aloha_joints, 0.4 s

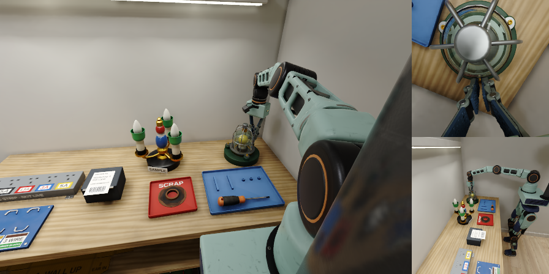R joints 18 82 16 27 -17 72 -142, 712 -178 89, 0 0 -100, 74 67 0, 7. Torso joints 454. Base. Camera -87 187 580, 85 -13 -51, -14 -99 2
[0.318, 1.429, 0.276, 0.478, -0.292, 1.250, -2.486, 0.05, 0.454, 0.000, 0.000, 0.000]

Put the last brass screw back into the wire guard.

[0.316, 1.449, 0.276, 0.462, -0.293, 1.245, -2.488, 0.00, 0.454, 0.000, 0.000, 0.000]
